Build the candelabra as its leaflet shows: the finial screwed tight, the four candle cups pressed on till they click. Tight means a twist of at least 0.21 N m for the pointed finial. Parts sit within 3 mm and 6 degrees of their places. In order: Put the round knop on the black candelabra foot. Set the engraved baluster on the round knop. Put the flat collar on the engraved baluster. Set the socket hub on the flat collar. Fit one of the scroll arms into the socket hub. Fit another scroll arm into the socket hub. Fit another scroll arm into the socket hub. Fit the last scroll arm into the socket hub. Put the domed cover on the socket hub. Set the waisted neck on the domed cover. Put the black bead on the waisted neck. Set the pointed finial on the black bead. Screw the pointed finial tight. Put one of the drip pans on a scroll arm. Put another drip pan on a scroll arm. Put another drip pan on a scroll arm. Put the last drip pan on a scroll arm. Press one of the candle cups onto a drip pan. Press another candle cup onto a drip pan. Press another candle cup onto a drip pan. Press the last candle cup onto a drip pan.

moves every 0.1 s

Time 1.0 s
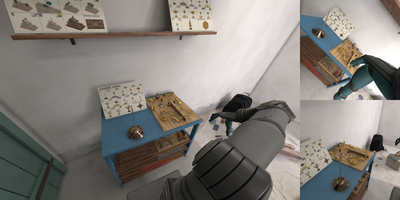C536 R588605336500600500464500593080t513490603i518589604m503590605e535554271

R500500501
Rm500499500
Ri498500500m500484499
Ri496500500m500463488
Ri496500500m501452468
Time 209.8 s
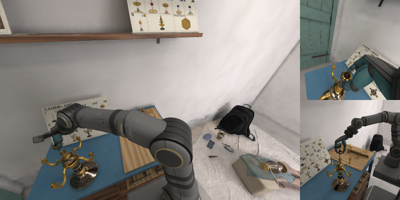C536 R403599305473591468422500563017t513516604i513555605m506537553e512554282

R498499499
hold
hold
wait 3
R503499502
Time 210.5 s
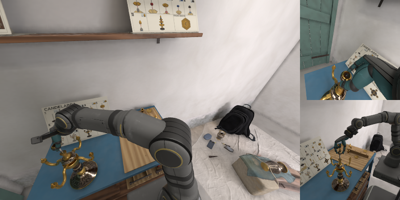C536 R402599305473591468423499564017t514516604i513555605m506537552e512555282

hold
hold
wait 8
R501499501499500500500
R499501501497500498500
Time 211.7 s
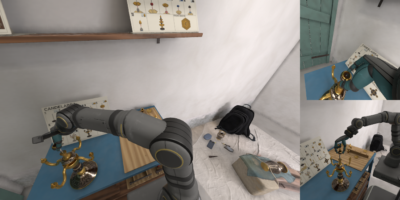C536 R403599305473591468423499564017t514516604i513555605m506537552e512554282

R498504502495500496500
R497506502494500494500
R498507502495500495500
R499506501
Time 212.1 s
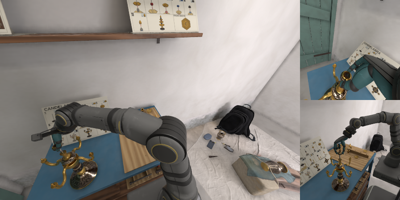C536 R402601306477590463423506563017t514516604i513555605m506537552e510556285

R500507501
R501507501
R501507501
R501507501
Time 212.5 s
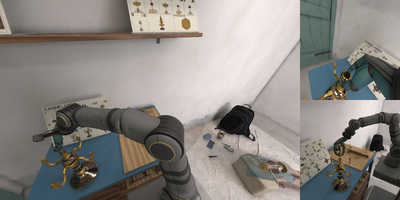C536 R402603306478590462423508563017t514516604i513555605m506537552e509556286

hold
hold
hold
hold
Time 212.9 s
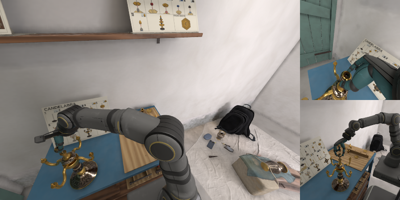C536 R402604306478590462423508563017t514516604i513555605m506537552e509556286

R501507500
R501515500t500516497i501487496
R501519501
R501518501
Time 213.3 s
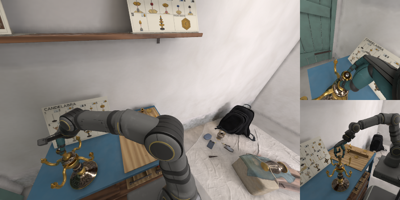C536 R402609306478590462423508563017t513516604i512555605m506537552e509556286

hold
R501506501
hold
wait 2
R501499501
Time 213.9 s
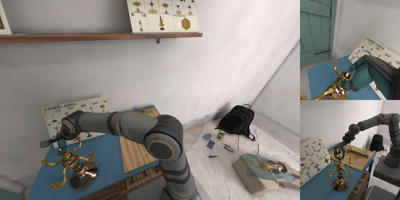C536 R402610306478590462423508563017t513516605i512555605m506537552e509556286

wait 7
Rt501511498i502490497
Rt500503500i500497500
Rt500499500i500501500
Rt500499500i500501500
Rt500498500i500502500
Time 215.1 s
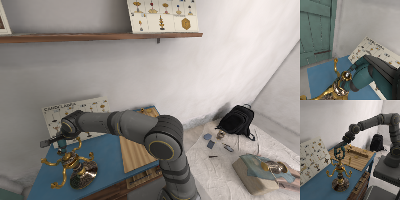C536 R402610306478590462423508564020t513515605i512557606m506537552e509556286

Rt500498500i500502500
Rt500494500i500508500m500500502
Rt500494500i500510500m500500505
Rt500497500i500508500m500498506
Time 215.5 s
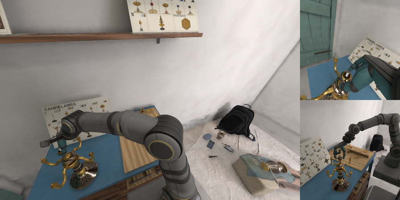C536 R402610306478590462423508563027t513510605i512563606m506537554e509556286

Rt500501500m499499506
R502497502m499500505
R506489507
R510479513m500501502
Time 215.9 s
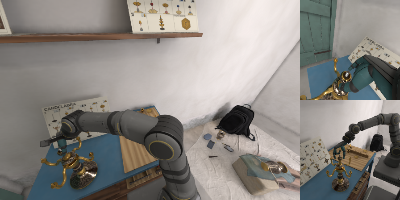C536 R402610306478590462423508563028t513511605i512567606m505536561e509556286

R515472519
R516471520m500500501
R513478516
hold
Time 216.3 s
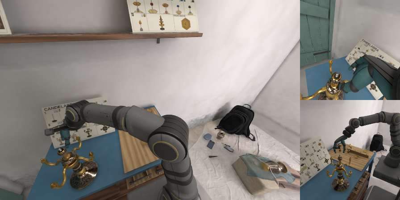C536 R406602311478590462423508564028t513511605i512567606m505537562e512555285

R504494504
hold
hold
hold
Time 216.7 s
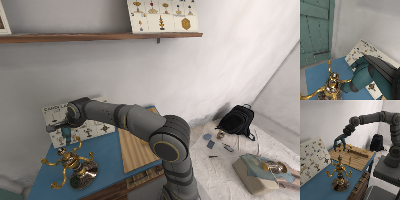C536 R407600312478590462423508563028t513511605i512567606m505537562e512555285

hold
Rt500497500i501504500m500500504
Rt499491501i503511501m499502520
Rt500483500i505517500m499521537
Rt500482498i505515499m500548538
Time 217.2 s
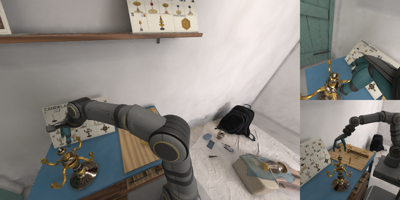C536 R407600312478590462423508563050t513499606i516581606m504544590e512555285

Rt500487498i504510499m501551524
Rt500493498i503506498m501532507
Rm501516499
hold
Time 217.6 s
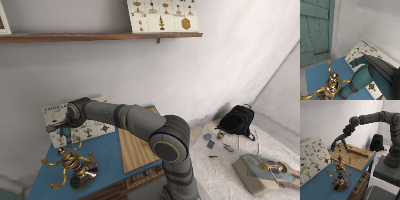C536 R407600312478590462423508563080t513490603i519586605m505587605e512555285

R503501503t500506501i501499500m500497500
R516508515502499500500t500512501i501494500m500489500
R531516530503498499500t500516501i500491500m500487500
R544522542505497499500t500513500m500488500
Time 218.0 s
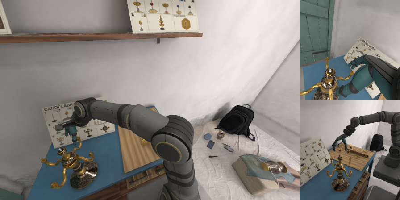C536 R412603317479591464422507563062t513503605i520578606m505578605e514555284

R551525548506496499500t500512500i500492499m500488500
R552526549506496499500t500506500i500491499m500489500
R553527549506496498500t500506500i500490500m500495500
R553527549506496498500i500495500m500497500
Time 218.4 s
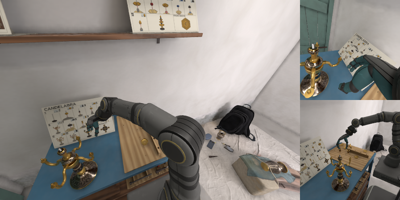C536 R428611332481593469420504560043t513511604i520567605m505567605e518554283

R553527549506496498500t500502500i501500500
R553527549506496498500t500506500i500498500m500496500
R553527549506497498500t500501500i500498500m500499500
R553527549506497497500t500507499i499495499m500497499
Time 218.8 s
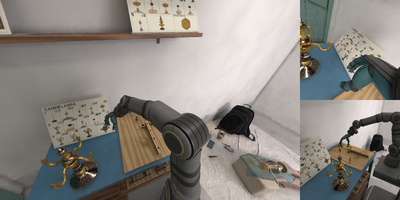C536 R444620347484595474418502557037t513515604i520565605m505565605e521554286

R553527549506497497500t500498500i500499500m500501500
R553527549506496497500i500501500
R553527549506496497500
R553527549506496497500
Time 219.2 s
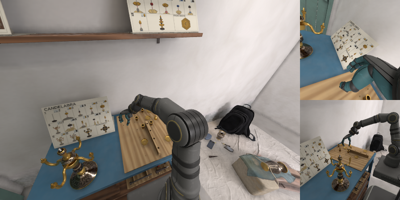C536 R460628362488597480416501554039t513514604i520565605m505565605e524557294

R553527549506496497500
R553528549506496497500
R553528549506497498500
R552528549506497497500
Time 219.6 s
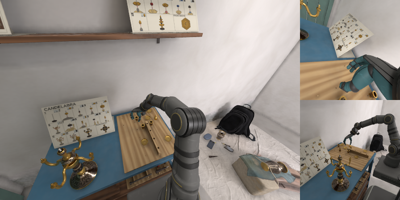C536 R476637377491598485413500550039t513513604i520566605m505565605e529562304

R552527549506497497500
R552527549506496497500
R552527549506496497500
R553528548506496497500
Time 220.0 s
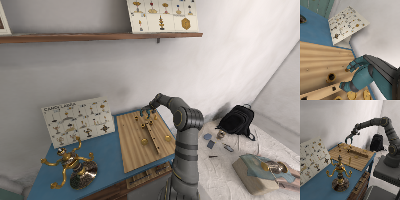C536 R492645392494599491411499546039t513513604i520566605m505565605e535571314

R553528548506497497500
R552527547506497497500
R549526546506497496500
R544524541505497497500
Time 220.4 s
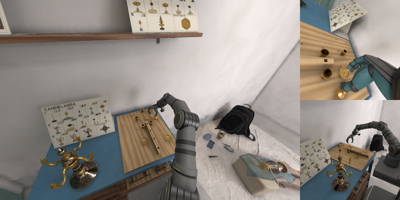C536 R508653407498600496410500543039t513513604i520566605m505565605e539584324

R537520535505497497500
R525514523
R514507513
hold
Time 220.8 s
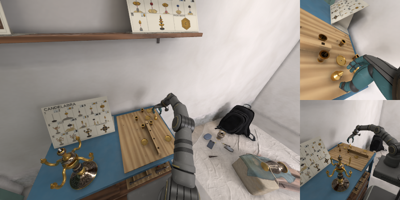C536 R515658414500600499409500541039t513513604i520566605m505565605e539596329

hold
hold
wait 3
R499499499
hold
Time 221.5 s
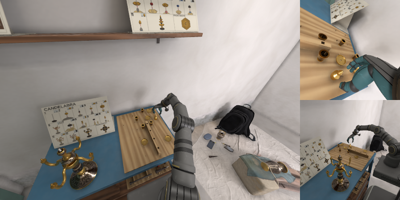C536 R516658414500600500409500541039t513513604i520566605m505565605e539597329

hold
hold
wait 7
R495513496
R491524493
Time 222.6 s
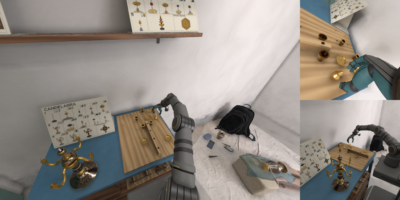C536 R515658414500600500409500541039t513513604i520566605m505565605e539596329

R490533492
R492532494
R496527497
R498521498
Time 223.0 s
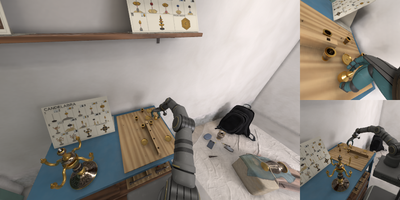C536 R513668412500600500409500541039t513513604i520566605m505565605e540597329

R499513499
hold
R500502500
hold
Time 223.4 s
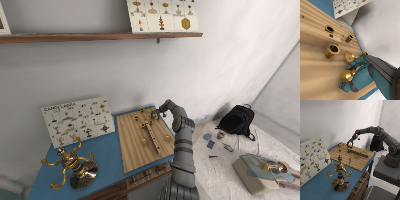C536 R512671412500600500409500541039t513513604i520566605m505565605e540599330

hold
Rt500503500i500497500m500498500
Rt500505500i500495500m500495500
Rt500505500
Rt500505500i500495500m500495500
Rt500504500i500495500m500495500
